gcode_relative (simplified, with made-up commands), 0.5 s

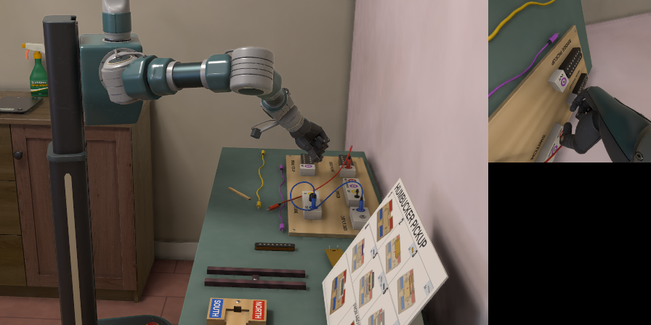R 603 -113 74, 49 -49 -72, 48 84 -24, 13, tips 17 27 106, 17 67 108, 6 43 74, -10 40 66, -21 40 59. Base. Camera 1 -1805 713, 20 92 -34, 98 -21 2

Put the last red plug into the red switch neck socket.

G91 G1 X-58.3 Y-46.4 Z-7.1 A6.5 B18.7 C3.4 S13.0
